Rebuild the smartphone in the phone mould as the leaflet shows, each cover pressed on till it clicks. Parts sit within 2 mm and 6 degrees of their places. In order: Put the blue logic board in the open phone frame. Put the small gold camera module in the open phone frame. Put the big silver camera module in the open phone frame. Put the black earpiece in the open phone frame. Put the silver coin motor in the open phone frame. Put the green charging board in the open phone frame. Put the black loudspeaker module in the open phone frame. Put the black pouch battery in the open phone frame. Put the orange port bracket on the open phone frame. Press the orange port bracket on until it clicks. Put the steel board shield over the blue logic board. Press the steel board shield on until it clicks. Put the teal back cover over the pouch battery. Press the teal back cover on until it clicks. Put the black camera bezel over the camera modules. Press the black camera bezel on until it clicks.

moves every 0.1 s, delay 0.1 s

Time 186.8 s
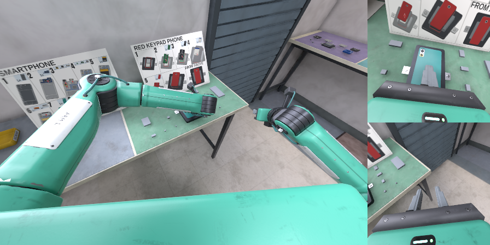C552 R587613355509564576599500489035e643611252 L501628385463563568587499549000e434567332

L499501499
L499502499
L499502499
L499501499
hold
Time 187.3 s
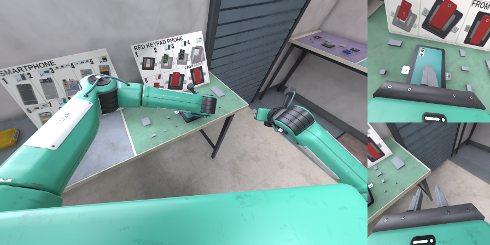C552 R587613355509564576599500489035e643611252 L501629386463563568587499549000e435567332

L499501499
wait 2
L499502499
L499504499
L499506499
L498507499
L498509499
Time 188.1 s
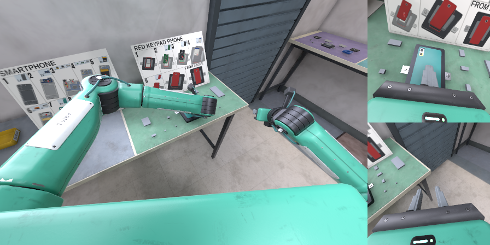C552 R587613356509564576599500489035e643611252 L501629386463562569587499549000e435568333

L498510499
L498512499
L498512499
hold
hold
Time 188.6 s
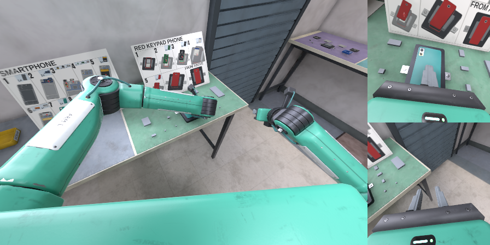C551 R587613356509564576599500489035e643611253 L501629387462561569587499549000e435568333

L498508499
L498503499
L497498499
L497494499
L498488498
L499486498
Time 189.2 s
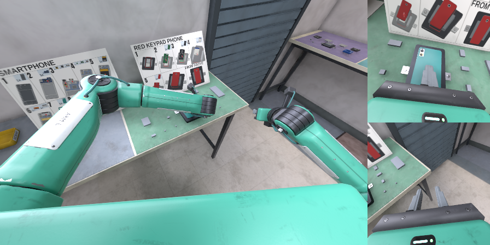C552 R587613355509564576599500489035e643611252 L501628386463563568587499548000e434567332

L500491499
L500497499
hold
hold
L496486498499504499532
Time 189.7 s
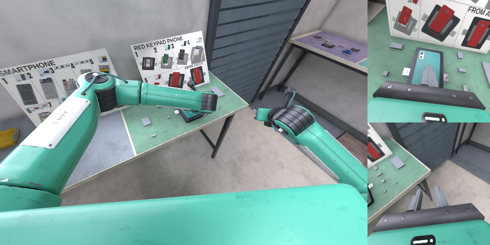C552 R587613355509564576599500489035e643611252 L501625386463563568587499549000e434565332

L491475496497509499500
L479477492496513498500
L468486489495516498500
L459493487494517498500e436486487
L456498485493518498500e434488482
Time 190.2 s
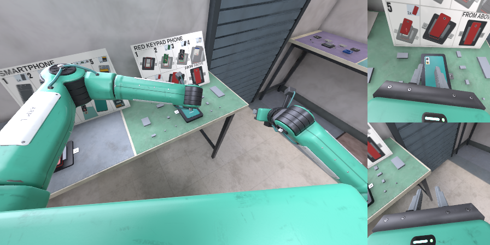C552 R586613355509564576599500489035e643611252 L491616382480569570596499528032e417558331

L456501484493518499500e435490476
L456502483493518499500
L456501484494518500500
L455502483494517500500
L454502483493517500500e447491459
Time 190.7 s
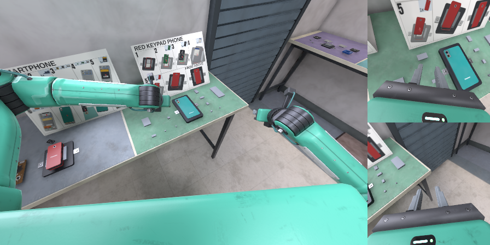C552 R587614355509564576599500489035e643611251 L465617373506578563600500491032e376553313

L454502483493518501500e454489458
L455501483494518502500e459491457
L455501482494518502500e462493455
L454501483494517502500e466494455
L454501483494517502500e473495458
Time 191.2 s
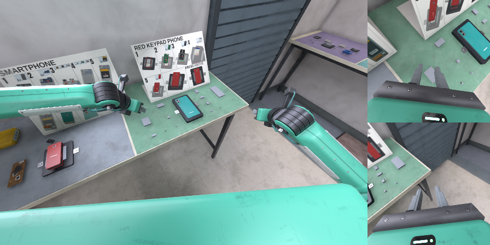C552 R587613355509564576599500489035e643611252 L443617365521584550592500462032e357549294

L454502483494518503500
L454501483495518504500
L454500483495518504500
L454502483495518505500
L454501483495519505500
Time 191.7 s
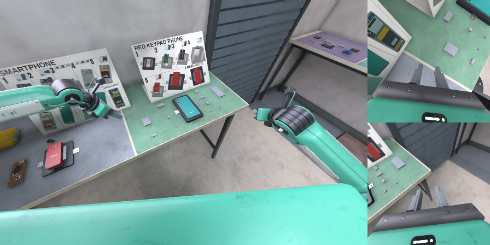C552 R587613356509564576599500489035e644611252 L417618356530590533575499434032e344548271

L453501483496519505500e492501475
L453501483496518505500
L453501483496518506500
L452501483497518506500
L452501483497518506500
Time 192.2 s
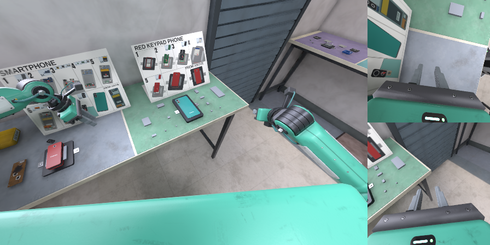C552 R587613356509564576599500489035e644611252 L392619347529594516548499412032e339551257

L452501483497518506500
L453501484498518506500
L452501484499518507500
L452500484499518507500
L452501484499518507500
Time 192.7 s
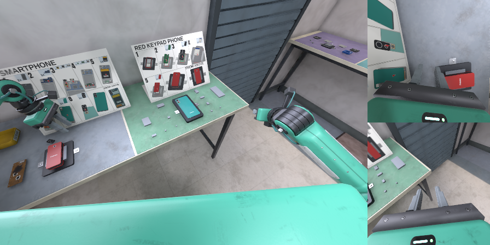C552 R587613356509564576599500489035e644611252 L365620338522597504516500401032e337553247

L453503485499518507500
L457508486500517507500
L464513488501516506500
L477517492501513505500e501500499
L490518496500508504500e501499504
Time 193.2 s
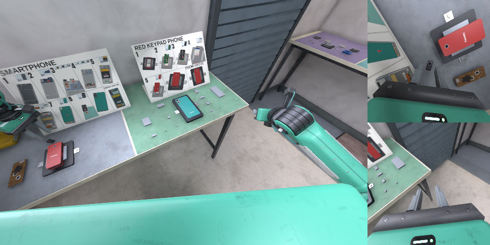C552 R587613356509564576599500489035e644611252 L342625331511599498485500401032e336555241

L497512499500504502500e501499505
L500504499e501500503
hold
hold
hold
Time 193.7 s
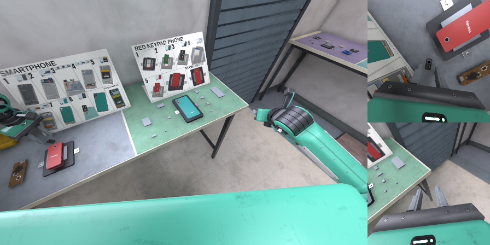C552 R587614356509564576599500489035e644611252 L341630330509600498479500402032e336555241

hold
hold
hold
hold
L502499500
L503499500
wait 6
L500506498
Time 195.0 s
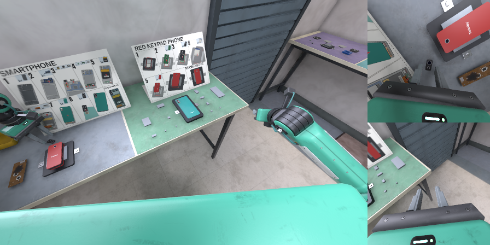C552 R587614356509564576599500489035e644611252 L341630330509600498479500402032e336555242

L501513498
L501514498501499500500
L501510498
L501504498
hold
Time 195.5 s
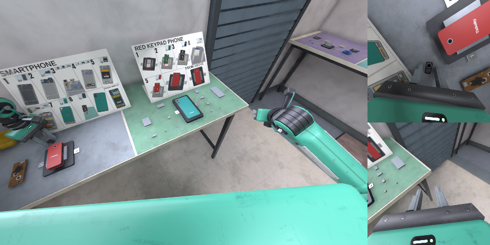C552 R587614356509564576599500489035e644611252 L341636330509600499480501402032e336556242

hold
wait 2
L501500499500500500497
hold
L500499499500500500497
hold
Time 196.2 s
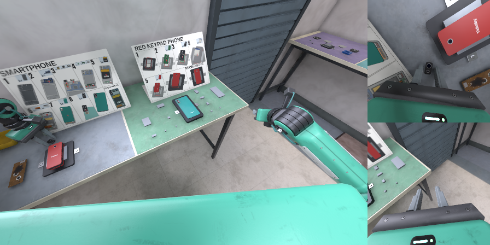C552 R587614356509564576599500489035e644611252 L341636330508600499480500402027e336556242

L500499499500500500497
hold
L501499499500500500497
hold
L501499499500500500497
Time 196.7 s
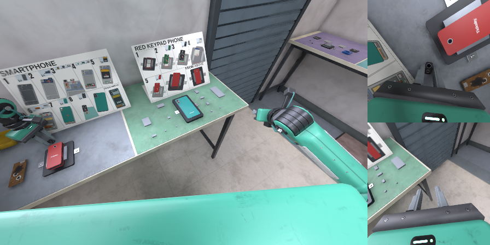C552 R587614356509564576599500489035e644611252 L341636330508600499480500402021e336556242

hold
L501499500500500500497
hold
hold
L500499499
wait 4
L502485500500496500500
L506470502500492500500
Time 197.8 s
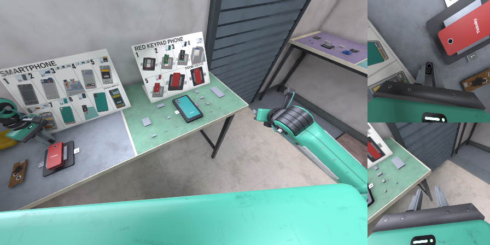C552 R587614356509564576599500489035e644611252 L341635330509600498481500402017e336556242

L517467506500487500500
L530473511500483500500
L539483516500481500500
Re501500501 L543491519500481500500e503492523
L546496519500481500500e504491527
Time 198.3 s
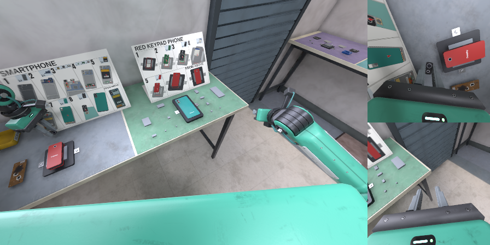C552 R587614356509564576599500489035e644611252 L353623335509600501506500400017e337554244

L547497519500481500500e505492529
L547498518500481500500e507492532
L547498519500481500500
L547498519501481500500
L546499519501481500500
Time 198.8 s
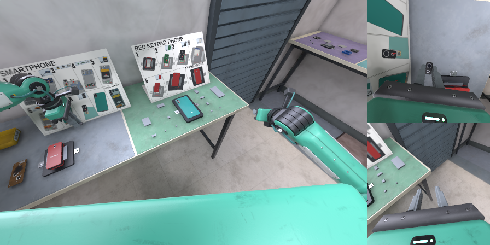C552 R587614356509564576599500489035e644611252 L378621346508600503541500409017e340549260

L546498519500481500500
L547498519500481500500e518491540
L546498519500481500500e521490541
L546498519501481500500e522493539
L546499519501481500500e524494538
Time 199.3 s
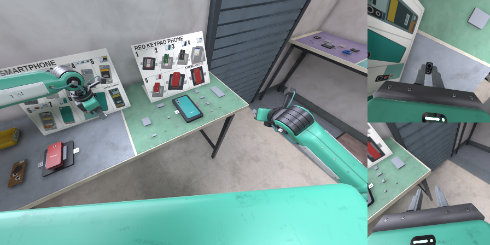C552 R587614355509564576599500489035e644611252 L406621358505600506573500432017e351545285

L546499518500481500500
L546497519500481500500
L546498519501481499500
L545498519501481499500
L545498519500481500500e537494534
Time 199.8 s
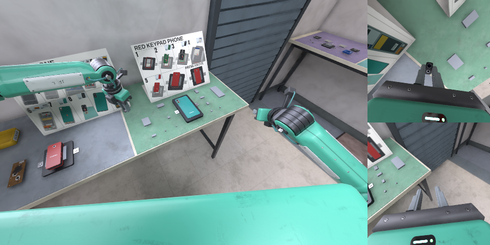C552 R587613355509564576599500489035e644611252 L429620368503600507591500459017e363543301

L546498519500481500500
L546498519501481500500
L545499518501482500500
L545498518501482500500
L545498519501481500500
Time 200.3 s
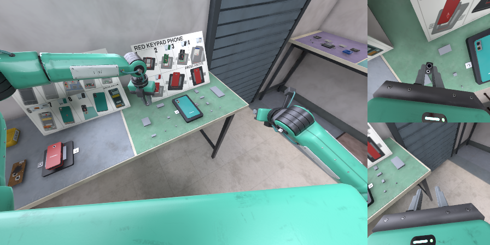C552 R587613355509564576599500489035e643611252 L454620379501600508600500494017e385541318

L545498519501481500500
L545499519501481500500
L544501518501481500500e551504517
L540506516501482499500e548507514
L533511513501484499500
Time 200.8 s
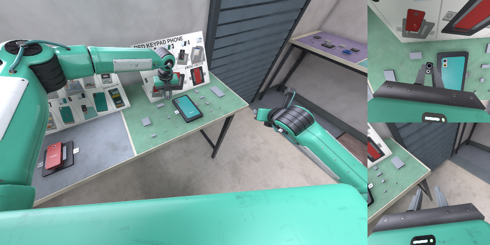C552 R587613355509564576599500489035e643611251 L479620390497600508595500530017e411543329

L520517508501488500500
L508518503500492500500
L501511500
L499503499501499499500
L499499499
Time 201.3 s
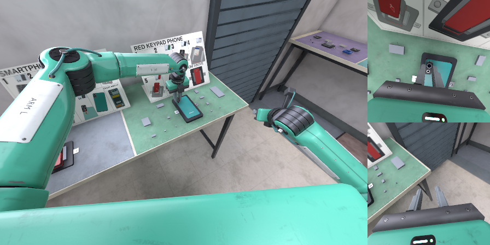C552 R587614355509564576599500489035e643611251 L489628394496600507588500548017e423549332

hold
L499499499
hold
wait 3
L498499499
L497499499
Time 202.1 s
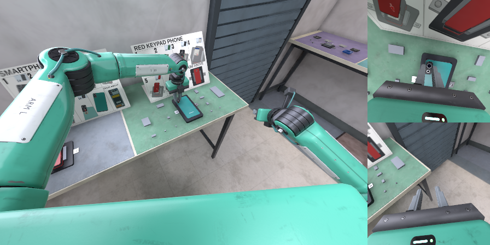C552 R587614355509564576599500489035e643611251 L489628394497600508588499548017e423549332

hold
hold
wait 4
L501502499
L502505499499500500500
L501505499
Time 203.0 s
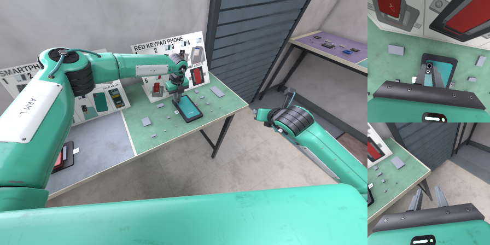C552 R587614355509564576599500489035e643611252 L489629394497600507588499548017e423549332

L500504499
hold
L499500499
hold
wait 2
L499499499500500500508
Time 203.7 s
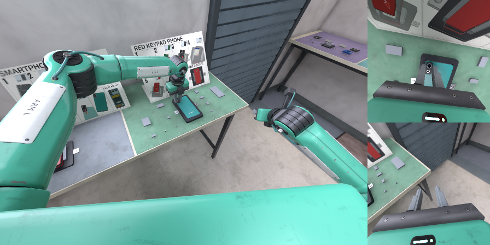C552 R587614355509564576599500489035e643611251 L489630394497600507588500548017e424550332

hold
hold
hold
L500498499
L499495499
L499494499
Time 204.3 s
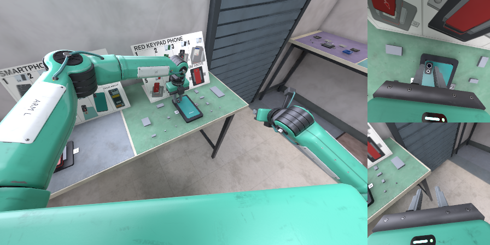C552 R587614355509564576599500489035e643611251 L489630394497600506588500548025e424550332

hold
hold
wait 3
L497498503500500500494
L495498507
L496499505500500500494
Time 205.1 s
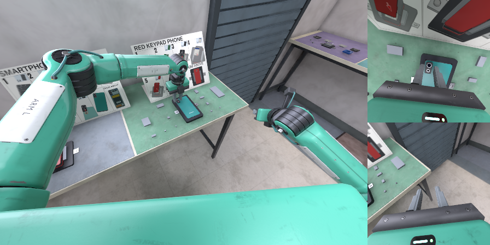C552 R587614355509564576599500489035e643611251 L489629395497600506588500548019e424550332

L498501501
L499502499501500500496
L499502499
L499501499500500500497
hold
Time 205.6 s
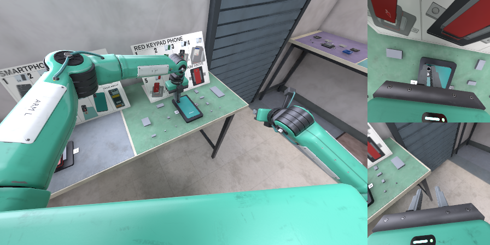C552 R587614355509564576599500489035e643611251 L488630397496600507588500548009e424551332

L499500498500500500497
hold
hold
L499502499
L499503499
L499505499
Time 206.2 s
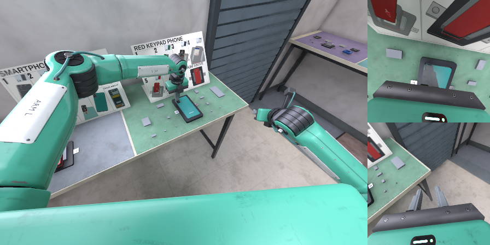C552 R587614355509564576599500489035e643611252 L488630397496600507587500548000e424551332

L499506499
L499508499
L499509499
hold
hold
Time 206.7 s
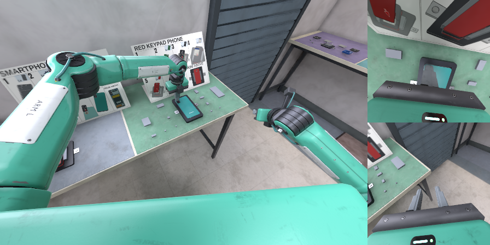C552 R587614356509564576599500489035e643611252 L488630397497600507588500548000e425551333

L499505498
L499501498
L499497498
L499493498
L499488499
L499486499
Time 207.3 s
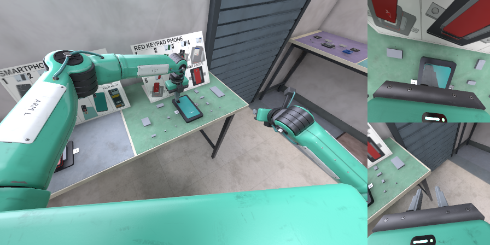C552 R587614355509564576599500489035e643611251 L488628397496600507588500548000e424550332

L499491499
hold
L499499499
hold
L500498497500500500540
L504493490500500500540
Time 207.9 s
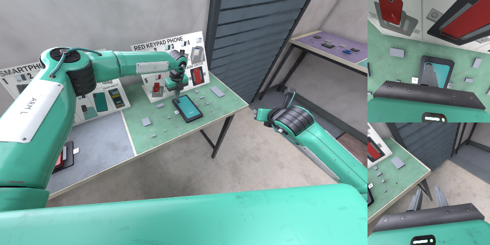C552 R587614355509564576599500489035e643611251 L488626397496600507588500548000e424549332

L509486480500500500540
L514479472500500500540
L516475467500500500530
L516471466
L516468467
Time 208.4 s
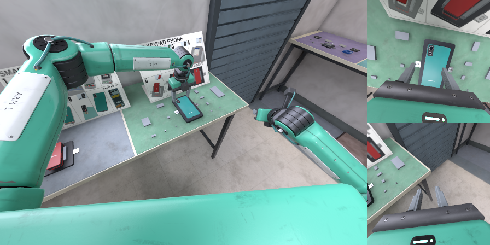C552 R587614355509564576599500489035e643611251 L496614382496600507588500548070e421539330

L515467469
L514468472e503477495
L511472478
L508479483
L504489490
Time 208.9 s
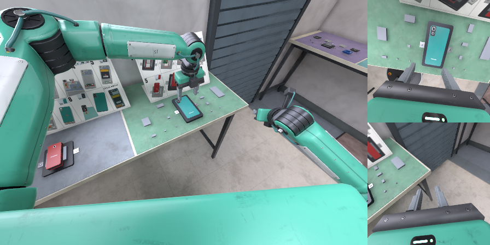C552 R587614355509564576599500489035e643611252 L503600370496600507588500548070e422529329

hold
L499499499
hold
hold
hold
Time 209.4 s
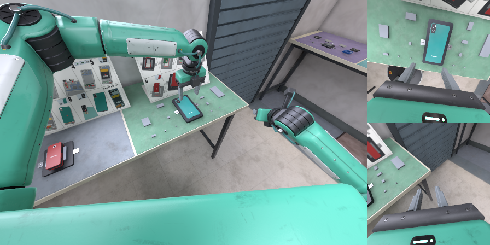C552 R587614355509564576599500489035e643611252 L504598368496600506588500548070e422528328

hold
hold
hold
hold
hold
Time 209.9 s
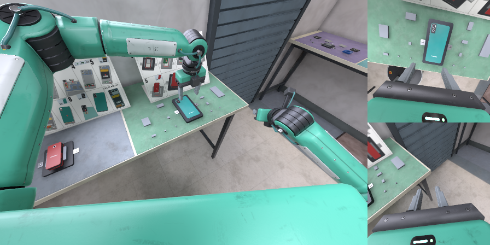C552 R587614355509564576599500489035e643611252 L504598368496600506588500548070e422528328

done
